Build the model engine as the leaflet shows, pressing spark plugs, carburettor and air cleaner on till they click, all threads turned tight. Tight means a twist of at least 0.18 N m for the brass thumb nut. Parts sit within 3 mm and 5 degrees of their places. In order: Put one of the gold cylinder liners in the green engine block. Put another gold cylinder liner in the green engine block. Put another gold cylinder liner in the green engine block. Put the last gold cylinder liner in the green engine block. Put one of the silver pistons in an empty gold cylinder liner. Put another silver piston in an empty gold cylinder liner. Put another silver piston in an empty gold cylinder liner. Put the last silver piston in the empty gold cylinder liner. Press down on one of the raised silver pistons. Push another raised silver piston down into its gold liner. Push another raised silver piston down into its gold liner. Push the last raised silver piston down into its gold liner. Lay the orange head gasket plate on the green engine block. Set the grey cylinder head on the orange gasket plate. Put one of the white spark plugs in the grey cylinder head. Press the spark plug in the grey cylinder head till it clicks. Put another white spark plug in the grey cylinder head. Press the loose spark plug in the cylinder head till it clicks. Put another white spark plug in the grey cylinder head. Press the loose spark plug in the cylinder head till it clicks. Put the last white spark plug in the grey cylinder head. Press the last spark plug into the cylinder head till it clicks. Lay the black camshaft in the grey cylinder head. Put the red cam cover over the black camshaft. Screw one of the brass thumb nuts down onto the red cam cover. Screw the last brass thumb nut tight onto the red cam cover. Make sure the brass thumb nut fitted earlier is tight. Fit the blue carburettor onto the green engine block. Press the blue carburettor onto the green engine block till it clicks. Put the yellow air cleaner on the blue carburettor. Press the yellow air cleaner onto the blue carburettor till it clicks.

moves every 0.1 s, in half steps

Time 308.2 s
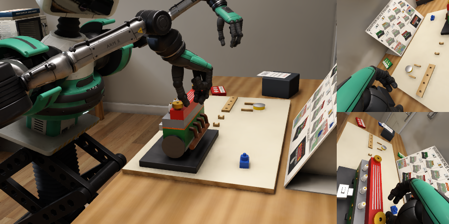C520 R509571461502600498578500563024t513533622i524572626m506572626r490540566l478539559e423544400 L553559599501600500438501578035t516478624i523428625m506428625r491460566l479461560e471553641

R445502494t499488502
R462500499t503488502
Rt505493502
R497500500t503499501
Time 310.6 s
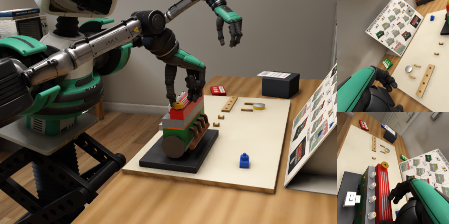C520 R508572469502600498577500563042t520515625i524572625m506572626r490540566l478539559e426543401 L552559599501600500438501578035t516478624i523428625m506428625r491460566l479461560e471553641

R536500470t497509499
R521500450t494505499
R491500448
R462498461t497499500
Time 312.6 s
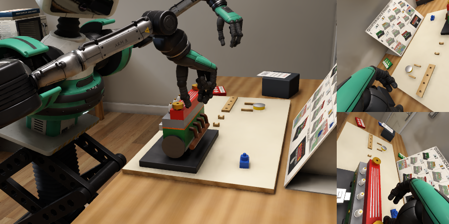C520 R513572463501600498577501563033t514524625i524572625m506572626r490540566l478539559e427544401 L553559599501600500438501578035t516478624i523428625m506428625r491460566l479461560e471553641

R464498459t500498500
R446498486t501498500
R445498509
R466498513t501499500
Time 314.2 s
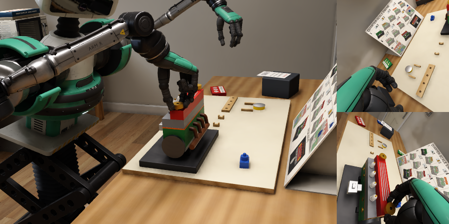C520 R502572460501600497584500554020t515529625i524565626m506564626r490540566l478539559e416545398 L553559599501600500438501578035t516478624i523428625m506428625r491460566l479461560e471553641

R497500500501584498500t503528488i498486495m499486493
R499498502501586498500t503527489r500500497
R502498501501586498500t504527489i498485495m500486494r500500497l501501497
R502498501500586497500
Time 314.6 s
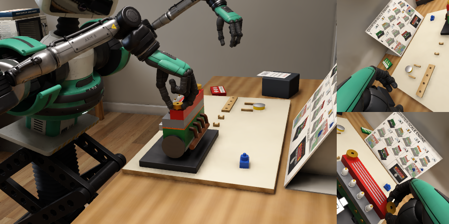C520 R501572460501600498600499494017t514531624i525564625m506563625r490540562l479539556e420542400 L553559599501600500438501578035t516478624i523428625m506428625r491460566l479461560e471553641

R500498500500586497500r500500497
R500498500503584497500r500500497l500500498
R500498500501576498500
R500498500501568498500
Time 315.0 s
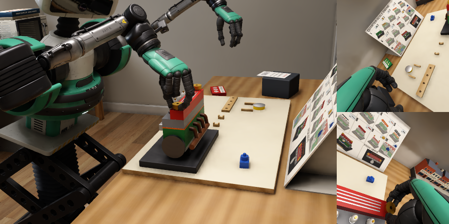C520 R501572460502600498578497438017t513531624i525563625m507563625r490540559l479540553e434537405 L553559599501600500438501578035t516478624i523428625m506428625r491460566l479461560e471553641

R500498500501564498500r500501498l500501498
R500498500501562498500
R500498500500562500500
R501498498500562500500r499501499l500501499
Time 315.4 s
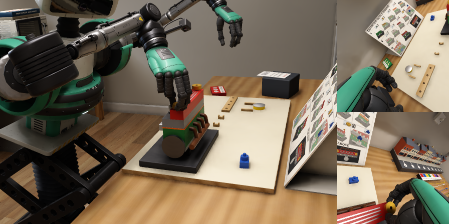C520 R501572460503600498546497411017t513531624i525563625m507563625r491541557l479541551e444531413 L553559599501600500438501578035t516478624i523428625m506428625r491460566l479461560e471553641

R500498500501564498500
R500496500503564500500
R498496499503562500500r500502500
R498496499501562498500
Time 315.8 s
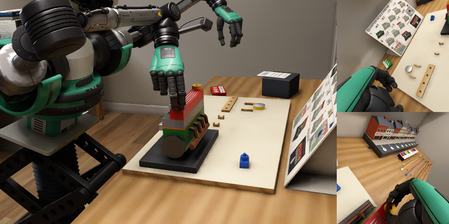C520 R502572460503600498495498400017t513531624i525563625m507562625r490542556l478542551e447518422 L553559599501600500438501578035t516478624i523428625m506428625r491460566l479461560e471553641

R498496499501562498500
R500496500501558498500
R500496500501536498500
R497496500
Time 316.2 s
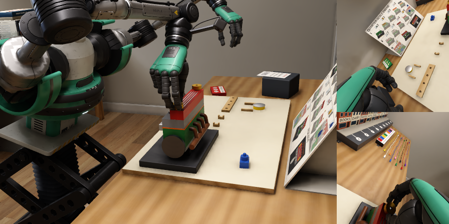C520 R502572460503600497457499410017t512531624i525563625m507563625r490543556l478542551e449513429 L553559599501600500438501578035t516478624i523428625m506428625r491460566l479461560e471553641

R497496500500502500500
hold
Rt504521493i497490497m499489496e495488506
Rt501507498i499497499m500496499
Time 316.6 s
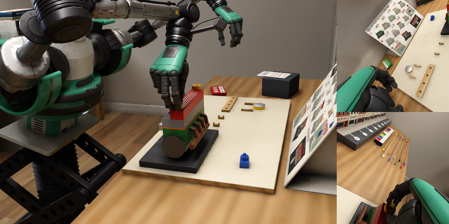C520 R502572460503600497457499410017t512531624i525563625m507563625r490543556l478542551e449512430 L553559599501600500438501578035t516478624i523428625m506428625r491460566l479461560e471553641

Rt500499500i500501500m500501500e494486508
Rt500499500i501501500
Rt500499500i500502500m500502500e495486509
Rt500499500i500502500m500502500e494484510
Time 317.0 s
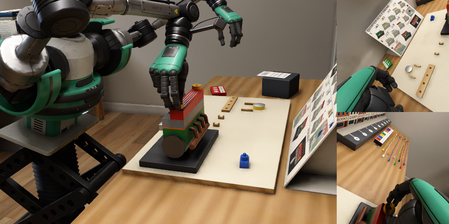C520 R501571460503600497456499410021t512528624i525565625m507564626r490543556l478542551e448510431 L553559599501600500438501578035t516478624i523428625m506428625r491460566l479461560e471553641

R500500500500494500500t501495500i500506500m500506500r500499501l500499501e489482509
R501500498503456503500t502492500i499507500m500507500r500500503e474482494
R503498497505412504500t503494500i499505500m499506500r500498506l500499504
R501496496500394503500r500499504l500499504e446500450
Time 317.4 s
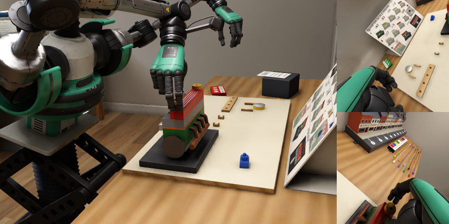C520 R502571460502600500489500401034t513522624i524571625m507571626r490542559l478540552e443507429 L553560599501600500438501578035t516478624i523428625m506428625r491460566l479461560e471553641

R500496497499392502500r500497504l501499506
R500498500500392500500t501500500r500499504
R500500500498392499500r500499503l501499504
R500500500498392499500r500500502l500500502
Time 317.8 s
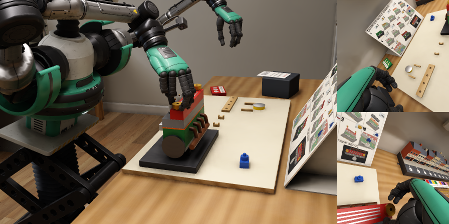C520 R502571460501600500565499424036t515521624i524571625m506572626r490540564l479539558e429512415 L553559599501600500438501578035t516478624i523428625m506428625r490460566l479461560e471553641

R498500499500392500500r500500502e423566433
R498500499500390500500
R500500500498392499500e438562459
R501498498498396499500
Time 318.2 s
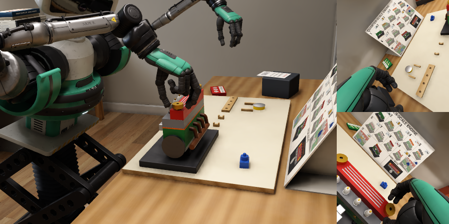C520 R502571460501600499600499496036t515521624i524571625m506572626r490540566l479539559e414526403 L553559599501600500438501578035t516478624i523428625m506428625r491460566l479461560e471553641

R501498498500398500500
R501500498502400501500
R501500498502402501500
R500500500503428500500
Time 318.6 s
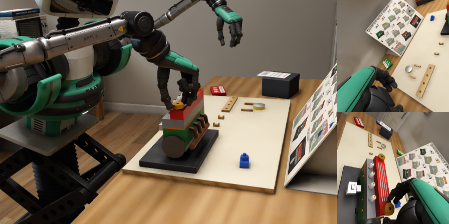C520 R502571460501600499576500565036t515521624i524571625m506572626r490540566l479539559e413535400 L553559599501600500438501578035t516478624i523428625m506428625r491460566l479461560e471553641

R500500500503466500500
hold
hold
Rm500499499
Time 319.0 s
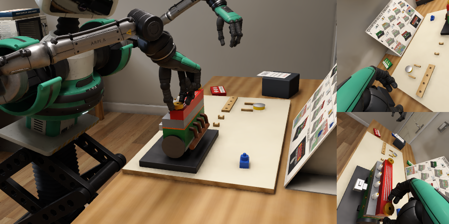C520 R502571460502600500565499576036t515521624i524571625m506572626r490540566l479539559e415536400 L553559599501600500438501578035t516478624i523428625m506428625r491460566l479461560e471553641

R499500502t500505500i500495500m500494499
R496502502
R494502501i500495500
R496500499500502500500t500504500i500495500m500496500
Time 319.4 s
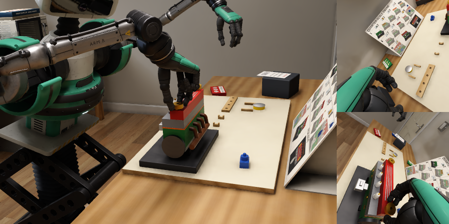C520 R501571460501600500565499576026t515526624i524566625m506567625r490540566l479539559e415536400 L553559599501600500438501578035t516478624i523428625m506428625r490460566l479461560e471553641

Rt500503500i500495500m500496500
Rt500504500i500495500m500501500
Rt500504500i499499500
Rt500501500
Rt501509497i499494498m500494498r500500499l500500499
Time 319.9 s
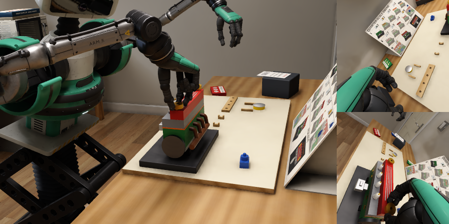C520 R501571460501600500566499575022t515529624i524564626m506567625r490540566l479539559e414536400 L553559599501600500438501578035t516478624i523428625m506428625r490460566l479461560e471553641

Rt502519494i498488497m500489497r500500497l500500497
Rt501514496i499490497m500491498l501500497
Rt501516495i498490497m499491497r500500497
R500500500500516500500t501518494i498490496r500500497l501501498
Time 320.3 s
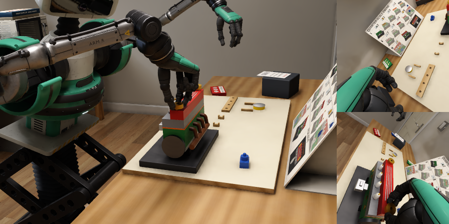C520 R501571460501600500567499574018t515531624i524562625m506565625r490540563l479539556e414536400 L553559599501600500438501578035t516478624i523428625m506428625r491460566l479461560e471553641

R500500500500542500500m499491497r500500497l501501498
R500500497500558500500t502519494i498490497r500500497l500500498
R500500497500564500500t503521492i498488496m500489496r500500497l500500498
R501498498500564500500t504524491i498487496m500487495l500500498
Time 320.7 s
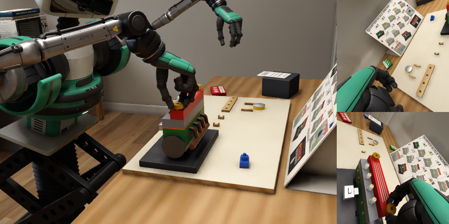C520 R501571460501600500592499540017t513531624i524562625m506565625r490540559l479540554e411535400 L553559599501600500438501578035t516478624i523428625m506428625r491460566l479461560e471553641

R500500497502564501500t504525490i498486495r500501497l500501498
R498500499502564501500l500501498
R498500499500564500500
R500498497500554500500r499501499l500501499
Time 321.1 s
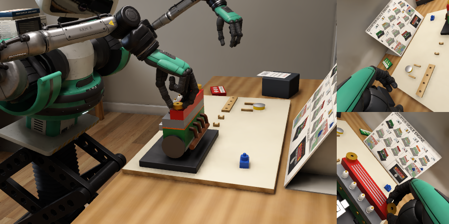C520 R501571461501600501600499500016t510532623i525561625m506566625r491541557l479541552e414530401 L553559599501600500438501578035t516478624i523428625m506428625r491460566l479461560e471553641

R500498497500538500500
R500498497500526500500
R500498497502522501500m499486494r500502499
R500498497502522501500
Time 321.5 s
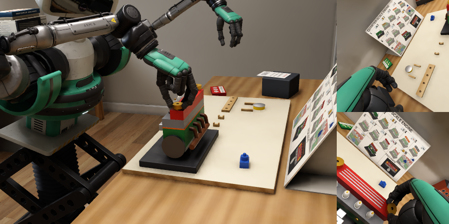C520 R501571461502600501597499476016t509532623i525560625m506566625r490542556l478542551e417527403 L553559599501600500438501578035t516478624i523428625m506428625r490460566l479461560e471553641

R498498499500522500500
R498498499500522500500
R498498499499522502500
R498498499499522502500
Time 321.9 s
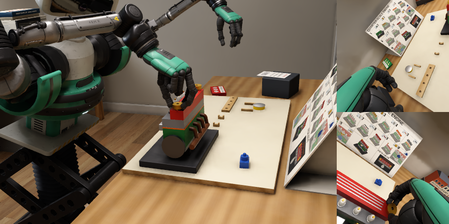C520 R502571461502600501592498461015t507532623i525559625m506566625r490543556l478542551e421525405 L553559599501600500438501578035t516478624i523428625m506428625r491460566l479461560e471553641

R498498499502522501500
R497498497502524501500
R498498499500524500500
R498498499500522500500
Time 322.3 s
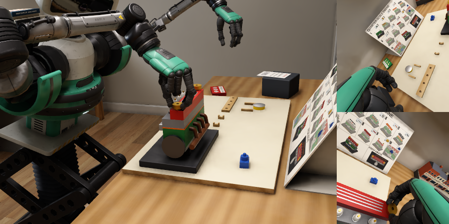C520 R502571461503600501584498446015t505533622i524559625m506566625r490543556l478542551e424522407 L553559599501600500438501578035t516478624i523428625m506428625r491460566l479461560e471553641

R498498499500492500500
hold
hold
hold
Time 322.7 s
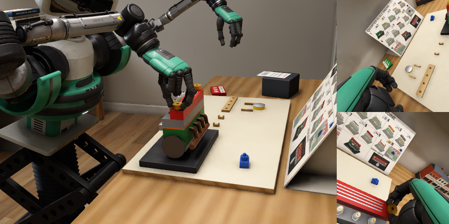C520 R502571461503600501587498451015t506532623i524559625m506566625r490543556l478542551e424523406 L553559599501600500438501578035t516478624i523428625m506428625r491460566l479461560e471553641

hold
Rt506512497i498495498m500493498
Rt501500500i500500501m500499500
Rt500499500i500501500m500501500
Rt500499500i500501500m500501500
Rt501498499i500502499m500502499
